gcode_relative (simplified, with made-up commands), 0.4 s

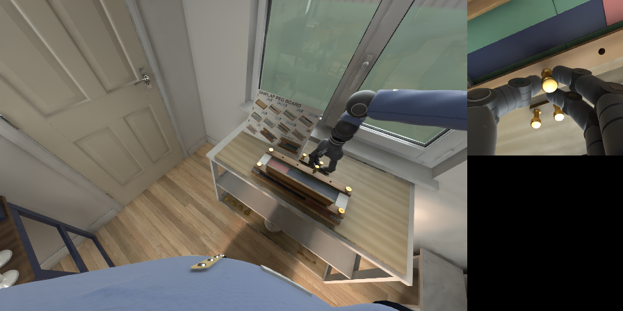R 688 -300 867, 0 0 -100, 76 65 0, 7, tips 0 -15 176, 15 17 178, -15 13 178. Base. Camera 132 11 1515, 63 15 -76, 23 -97 -1

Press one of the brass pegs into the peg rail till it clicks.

G91 G1 X-0.2 Y-3.7 Z-4.5 A2.8 B-2.4 C0.0 S0.0
